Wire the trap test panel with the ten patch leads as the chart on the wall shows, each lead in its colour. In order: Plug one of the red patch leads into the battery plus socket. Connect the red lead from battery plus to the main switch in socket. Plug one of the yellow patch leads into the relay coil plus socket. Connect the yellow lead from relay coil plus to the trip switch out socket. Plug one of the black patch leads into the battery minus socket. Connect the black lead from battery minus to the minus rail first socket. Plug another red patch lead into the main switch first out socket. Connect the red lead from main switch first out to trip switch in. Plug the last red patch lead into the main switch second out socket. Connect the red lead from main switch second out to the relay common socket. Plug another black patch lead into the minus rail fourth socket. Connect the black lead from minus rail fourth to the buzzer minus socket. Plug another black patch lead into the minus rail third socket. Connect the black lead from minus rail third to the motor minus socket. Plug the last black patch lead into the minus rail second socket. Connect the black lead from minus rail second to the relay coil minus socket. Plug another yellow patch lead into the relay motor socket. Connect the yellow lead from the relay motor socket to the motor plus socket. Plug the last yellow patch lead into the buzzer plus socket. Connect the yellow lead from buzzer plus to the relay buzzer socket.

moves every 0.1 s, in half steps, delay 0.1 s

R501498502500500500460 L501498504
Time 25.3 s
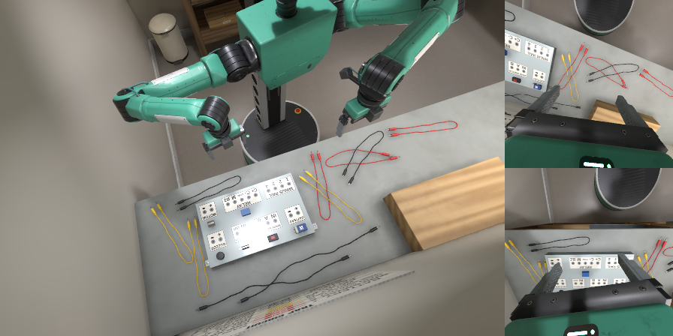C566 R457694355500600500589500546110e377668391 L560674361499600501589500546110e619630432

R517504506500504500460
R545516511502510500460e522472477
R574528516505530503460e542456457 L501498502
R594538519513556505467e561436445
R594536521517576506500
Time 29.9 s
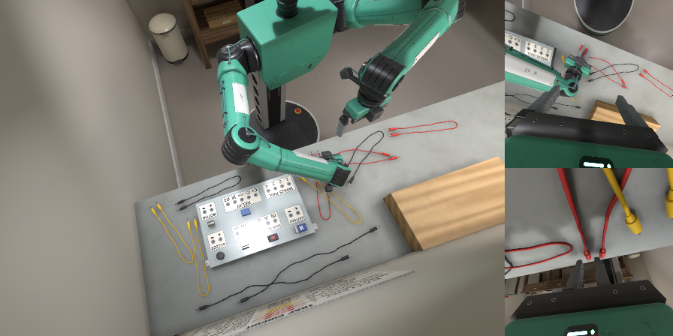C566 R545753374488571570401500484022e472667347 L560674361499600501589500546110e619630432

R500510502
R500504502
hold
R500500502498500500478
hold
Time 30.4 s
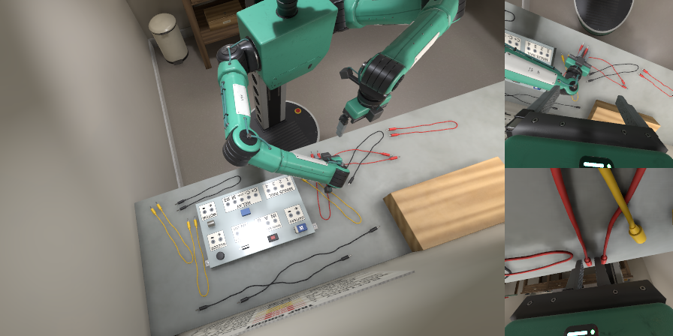C566 R545755374488571570401500484022e472669346 L560673361499600501589500546110e619630432

hold
hold
hold
hold
R498472500
R495440495499500498500
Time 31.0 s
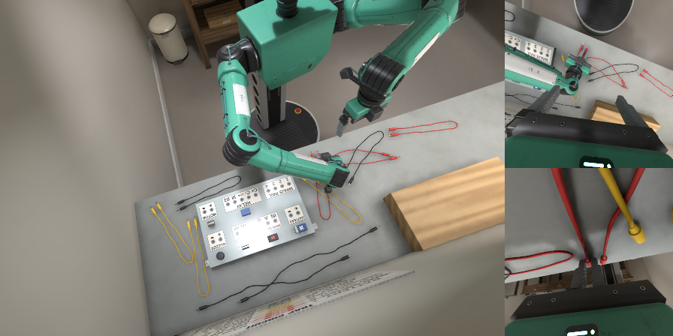C566 R545755374488571569401500484011e472669346 L560674361499600501589500546110e619630432

R490412483493498488500
R485404470485494476500
R479418452475488459500
R474440436464482446500e398462514
R469462424454480443500
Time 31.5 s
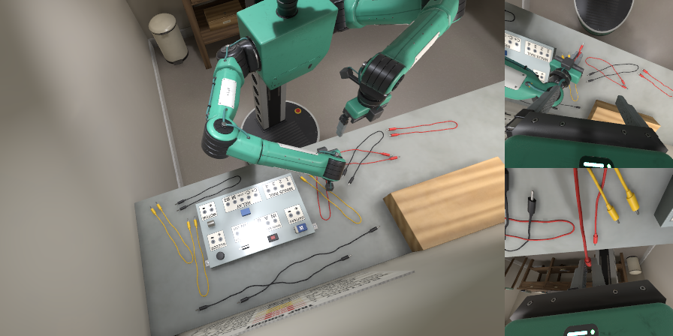C566 R542735365502581558405520476010e457657348 L560673361499600501589500546110e619630432

R466476413448478444500
R461488406445476447500
R460496404442476453500
R460498404438476458500
R460496404435476462500e408526531
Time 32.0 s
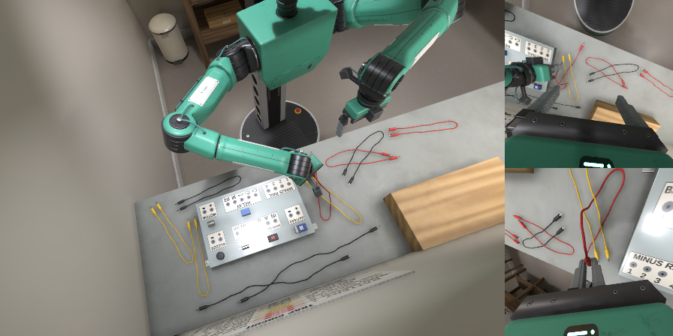C566 R532730341537591518429540441010e427656354 L560673361499600501589500546110e619630432

R459496406432478467500e418526533
R458498409431480473500e428532532
R463504417433484478500e440534528
R468508430442488484500
R474518446461492490500
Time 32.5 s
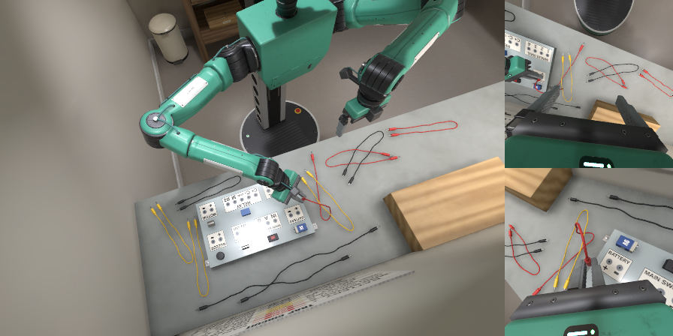C566 R522730319558579479450514414010e406664362 L560673361499600501589500546110e619630432

R482526465483496496500
R490528481494500499500
R497524495
R500512502
hold
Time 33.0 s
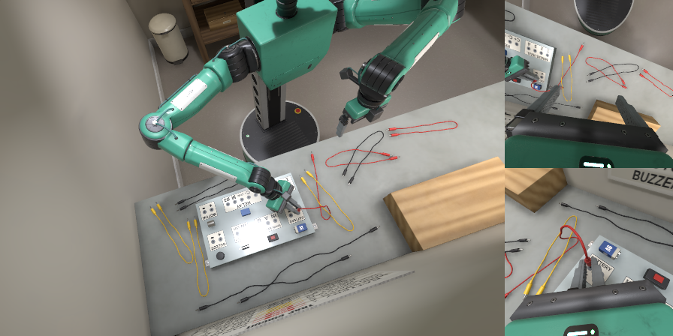C566 R517737310563571467454500411010e402669364 L560674361499600501589500546110e619630432

hold
R501498502
hold
hold
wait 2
R503506505
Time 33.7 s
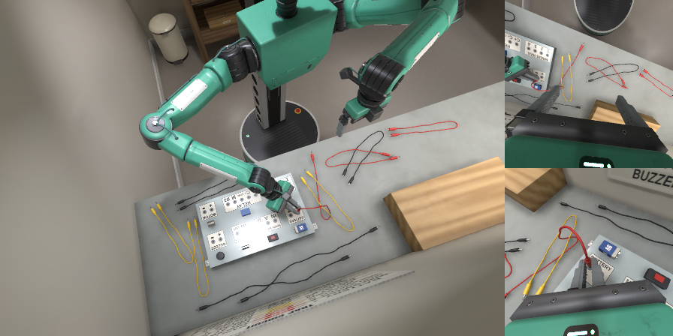C566 R517737310563571467454500411010e402669364 L560674361499600501589500546110e619630432

R503516505499500498500
R503520505e503522495
R501518502e501522496
R500518502
R501518502
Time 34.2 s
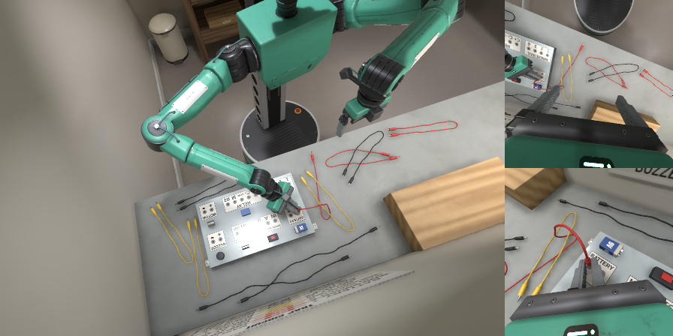C566 R518742310563570467454500411010e402672363 L560674361500600501589500546110e619630432

R501518502
R501520502
R501518502
R501520502
hold
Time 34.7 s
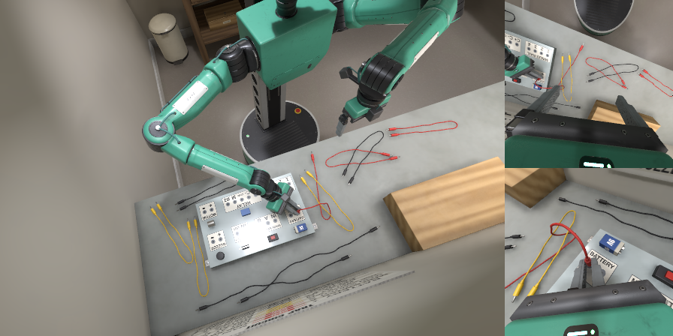C566 R517745310564569466454500411010e402674363 L559673361500600501589500546110e619630432

hold
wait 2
R501514502
R502518500
hold
hold
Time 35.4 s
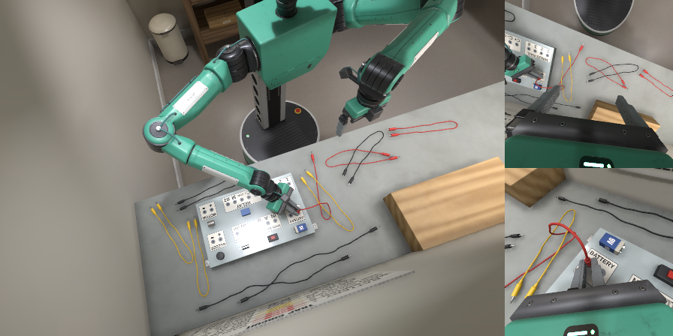C566 R518746310564569466454500411011e403675363 L559673361500600501589500546110e619630432

hold
R501506502
R501496502
R501494502
hold
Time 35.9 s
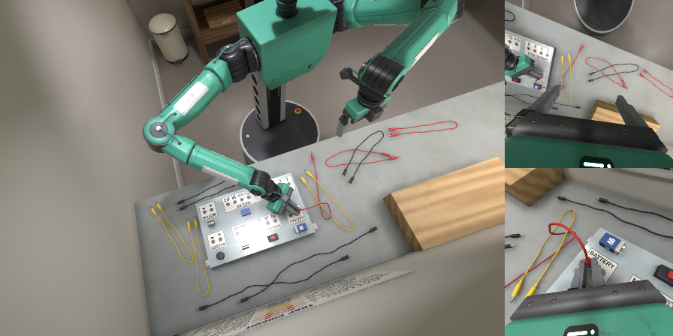C566 R518745310564570467454500411010e403675363 L560674360499600501589500546110e619631432

hold
hold
hold
R501494502500500500510
R501494502500500500507
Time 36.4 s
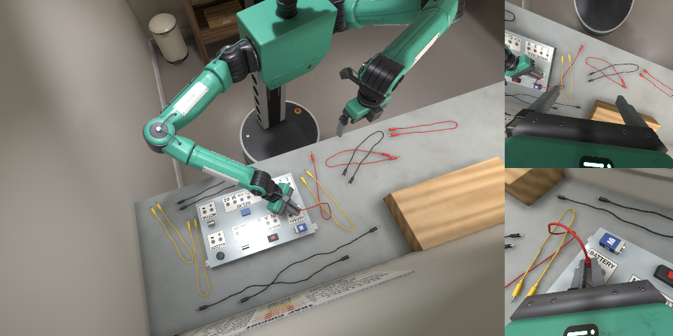C566 R518745310563570467454500411010e403674363 L560673361499600501589500546110e619630432

hold
hold
R499498504
R492492506
R487482511
R478470515
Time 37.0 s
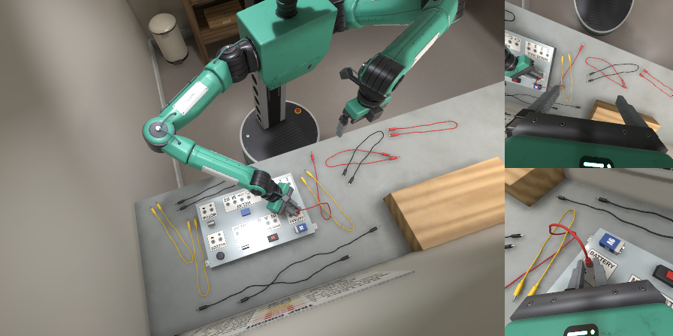C566 R517744310563570467454500411017e402674363 L560674360499600501589500546110e619630432

R472460520
R472454520e469490525
R475450519e476490523
R479434518502500500500e476488523
R486420523510502502504
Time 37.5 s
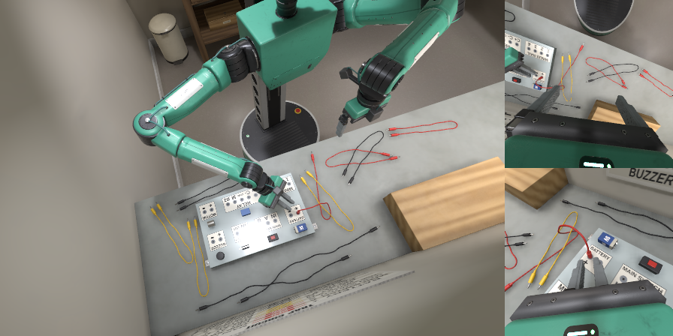C566 R510734314563570467454500411017e394673370 L560673361499600501589500546110e619630432

R507428541534508506500
R526448562559512512500
R542470574571516520500
R548484582574520524500e578450451
R549492586571524530500e588448452
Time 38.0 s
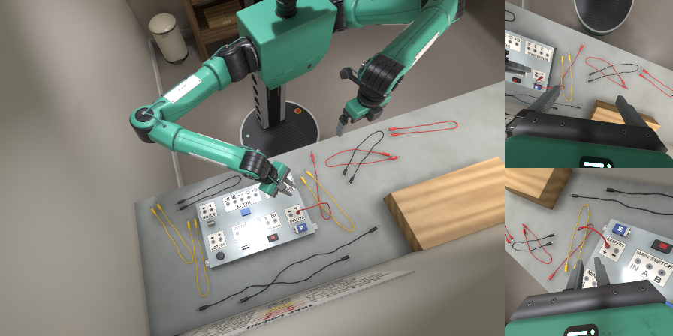C566 R513719326555583490445527421021e398666368 L560673361500600501589500546110e619630432

R546494590566524535500e591456454
R546498590562524540500e600466454
R547498588559524543500e605470458
R545500585558524547500e612470464
R544504583555524553500e615482466
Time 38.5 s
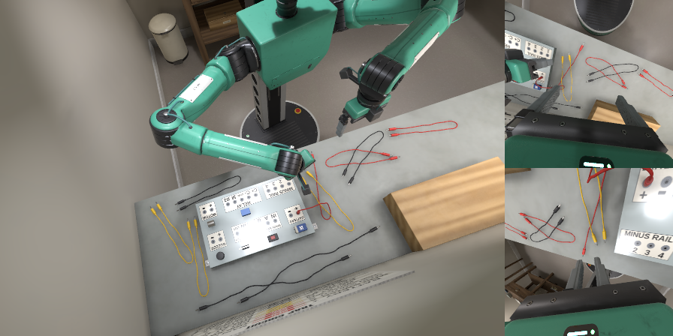C566 R525719348529589534418542460021e422654357 L560673361500600501589500546110e619630432

R540512580548520555500e619496469
R538522573544518556500e615508475
R534544564534514547500e604522478
R528562552522508534500e587534482
R518570535512504519500
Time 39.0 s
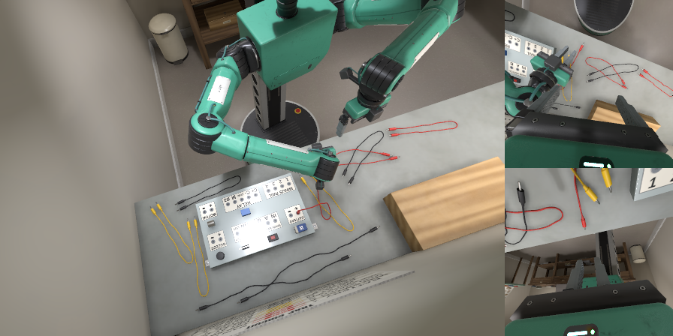C566 R536724368498574567401508489021e451653349 L560674361499600501589500546110e619630432

R511570521
R506558510
R503542505
R501520504
hold
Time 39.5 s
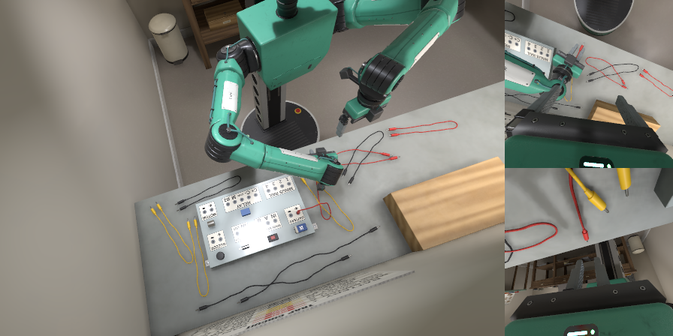C566 R539741373493570572400500491021e460662347 L560673361499600501589500546110e619630432

R501498502
hold
hold
R500498502
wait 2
R497520503498500500500
R497542503
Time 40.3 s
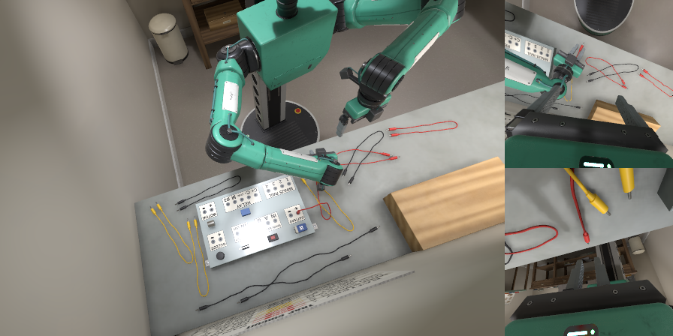C566 R539742373493570571400500491021e460662347 L560674361499600501589500546110e619630432

R497550503
R498544501498502500500
R500536502
R500526502
R500516502
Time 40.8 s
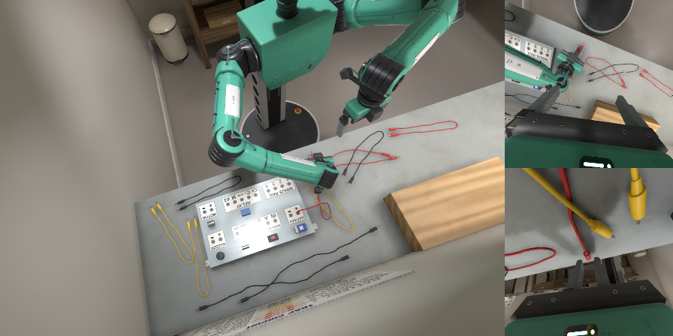C566 R538752373494571571400500492021e461668346 L560674360499600501589500546110e619630432

R500510502
R501504502
hold
R501500502500500500478
hold
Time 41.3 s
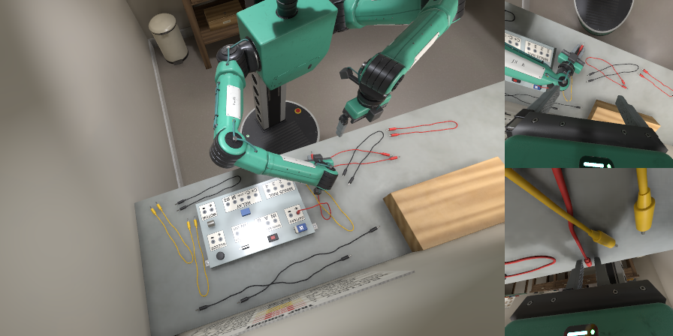C566 R538755373494571570400500492022e461670345 L560673361499600501589500546110e619630432

hold
hold
hold
hold
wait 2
R496474499e500484502
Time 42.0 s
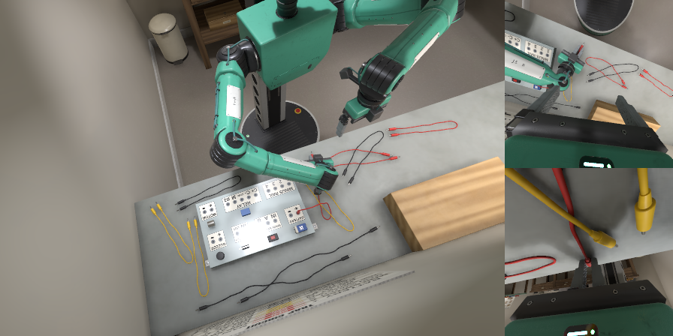C566 R538755373494571571400500491011e462670345 L560674361499600501589500546110e619630432

R493442496
R492408492499500498500
R488392489495498495500
R480392483483496484500
R471402476470492470500e415434527
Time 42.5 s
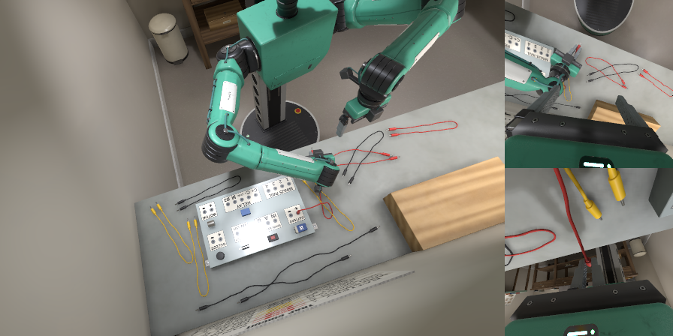C566 R536739371495572569400502491010e456660347 L560674361499600501589500546110e619630432

R452418468461490464500
R437436462458488463500
R424460457455486464500
R416480455455486466500
R414492448454486470500
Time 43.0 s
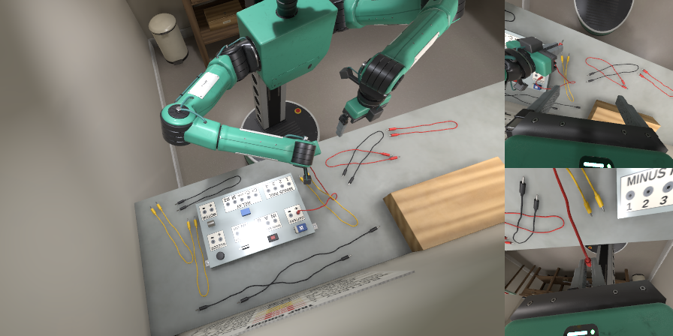C566 R523720361516590541407527477010e426649357 L560673361499600501589500546110e619630432

R418496441451486472500e383536558
R427498427448484475500
R437498411446484476500
R454496394443484480500
R471496384441486481500
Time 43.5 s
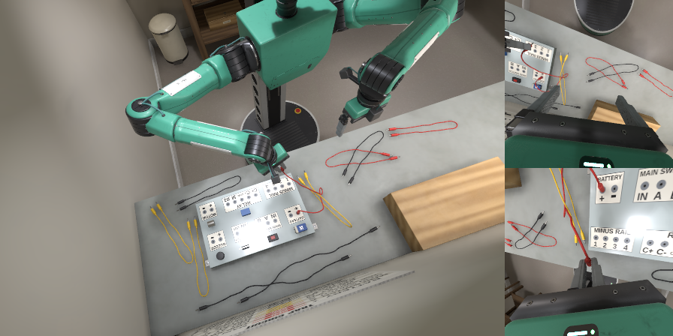C566 R502719343537593503420533450010e395660372 L560673361499600501589500546110e619630432

R485500377438486485500
R492506381437488487500
R494518398443490490500
R495530420452494492500
R494542447470498497500
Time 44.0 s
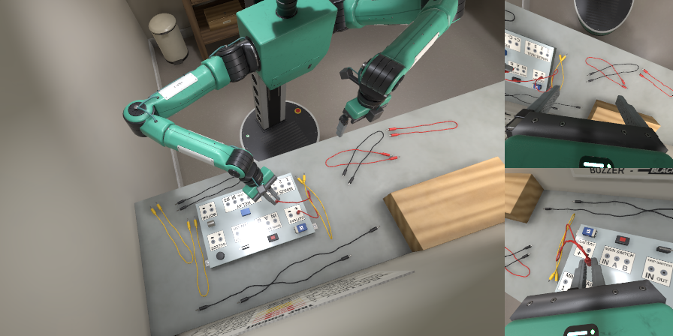C566 R497721312550577462431509428010e387669377 L560674361499600501589500546110e619630432

R495550468486498499500
R498550483
R498548491e507522489
R497536497
R496526499
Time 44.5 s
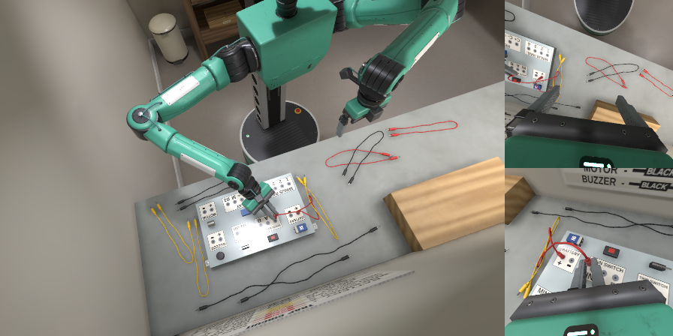C566 R495733303553570452433500426010e388674375 L560673361499600501589500546110e619630432

R500510502
hold
hold
R501498502
hold
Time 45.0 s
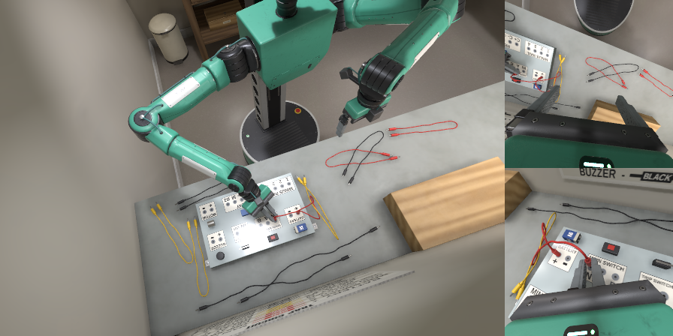C566 R495737303553570452433500426010e388675375 L560674361499600501589500546110e619630432

hold
hold
hold
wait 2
R501496502
hold
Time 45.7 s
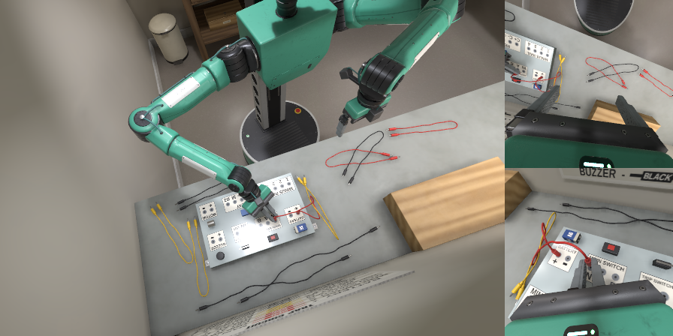C566 R495737303553570452433500426010e388675375 L560674361499600501589500546110e619630432

hold
hold
R501506504
R503516505
R501522504
R501518502
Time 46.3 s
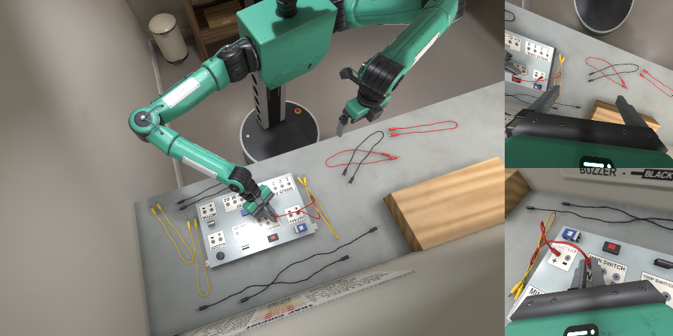C566 R495739303553571452433500426010e389676374 L560673361499600501589500546110e619630432

R501518502
R501518502
R500524502502502500500
R501520502
R501518502
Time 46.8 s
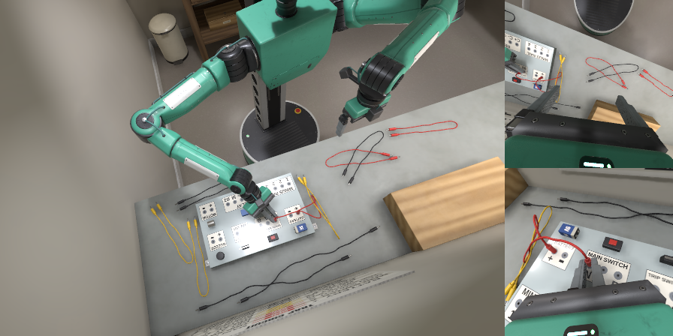C566 R495744303553570452433500426011e389677374 L560673361500600501589500546110e619630432

R501520502
R501520502
hold
hold
R501502502
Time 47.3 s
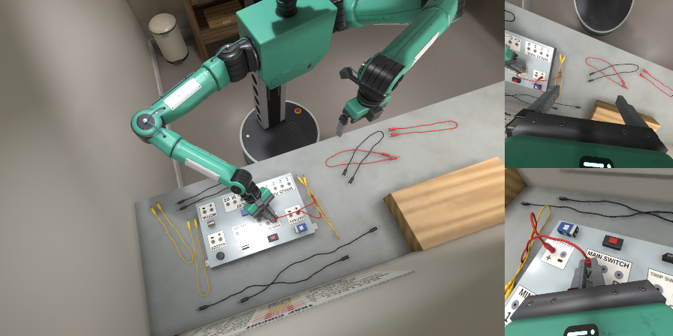C566 R495745303553569451432500426010e389678373 L560673361500600501589500546110e619630432

R501496502
R501494502
hold
hold
hold
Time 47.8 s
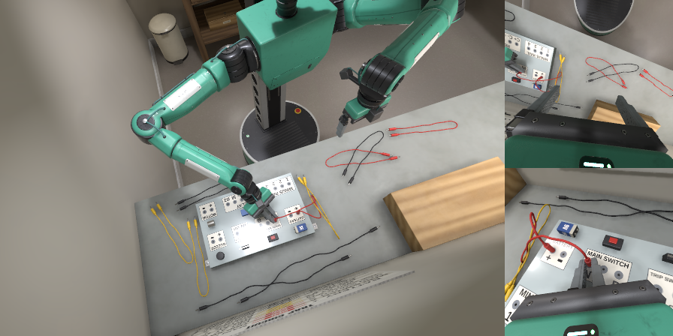C566 R495745303552571452432500426010e389678373 L560674361500600501589500546110e619630432

hold
R501494502500500500510
R501494502500500500507
hold
hold
R497494505
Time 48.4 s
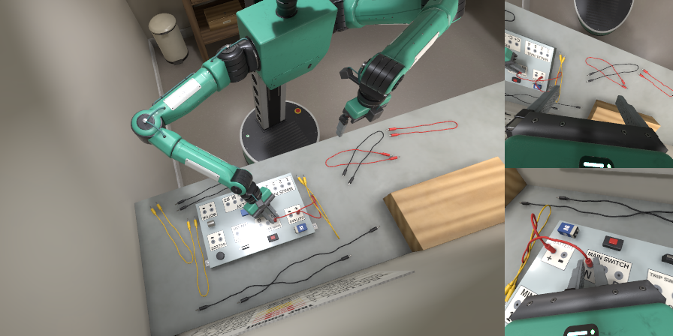C566 R495744303552571452432500426017e390677373 L560673361499600501589500546110e619630432

R493488513
R485476519
R480466524
R478458523
R480454524
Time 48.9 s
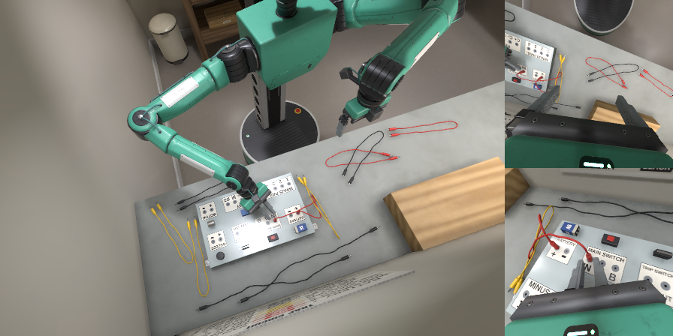C566 R492739307552571452432500426017e386678377 L560673361499600501589500546110e619630432

R482444524
R484426523502500500500
R504424528517504504500e502480499
R530440538543510509500e536452462
R554460548560516515500e568434432
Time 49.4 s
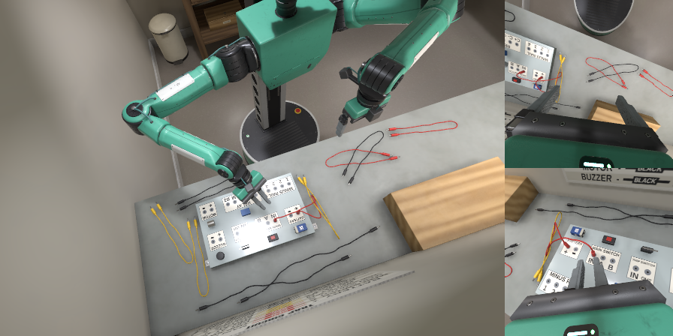C566 R489723313550575458430506428017e381677383 L559673361500600501589500546110e619630432

R566478557567520521500
R573490563566524524500
R573496565563526528500
R573498565560526531500
R571502563559526535500e626456438
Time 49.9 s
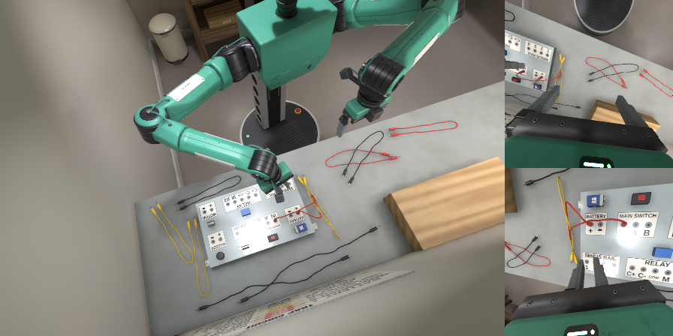C566 R507719328528596501414526456017e403661365 L560674361500600501589500546110e619630432

R569508562556526539500e635466444
R566518559552526541500
R559534552544522540500
R549550543533516533500
R535564533521510522500
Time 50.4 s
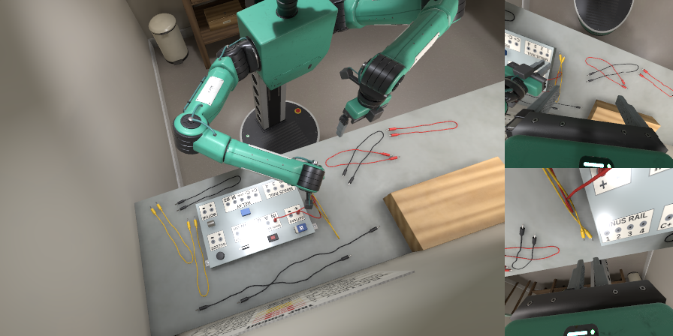C566 R522723341501591540402509484017e436654352 L560674361499600501589500546110e619630432

R522570520510506509500
R512564509
R507550506
R503530503e515510496
R501512502e511502498
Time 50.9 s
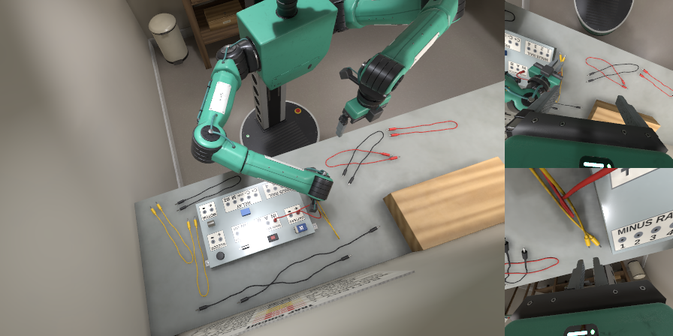C566 R528741346495586550401500489017e448663347 L560673361500600501589500546110e619630432

hold
hold
hold
hold
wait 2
R502518492
